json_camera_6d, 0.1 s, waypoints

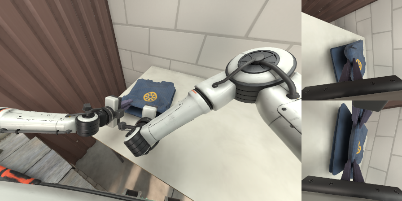R 23 43 525, 23 -28 93, 14 -94 -31, 8. L -115 11 558, 33 -25 91, 17 -93 -32, 9. Base. Head 8 46. Camera 503, 0 -70 -72
{"right": {"position": [0.023, 0.043, 0.525], "rotation": [-0.963, -0.203, 0.176, 0.141, -0.939, -0.314], "gripper": 0.008}, "left": {"position": [-0.115, 0.011, 0.558], "rotation": [-0.929, -0.257, 0.268, 0.166, -0.933, -0.318], "gripper": 0.009}, "base": [0.000, 0.000, 0.000], "head": [0.141, 0.799]}

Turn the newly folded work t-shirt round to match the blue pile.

{"right": {"position": [0.029, 0.004, 0.509], "rotation": [-0.962, -0.213, 0.171, 0.143, -0.926, -0.349], "gripper": 0.004}, "left": {"position": [-0.108, -0.028, 0.542], "rotation": [-0.931, -0.244, 0.272, 0.143, -0.929, -0.342], "gripper": 0.004}, "base": [0.000, 0.000, 0.000], "head": [0.156, 0.797]}
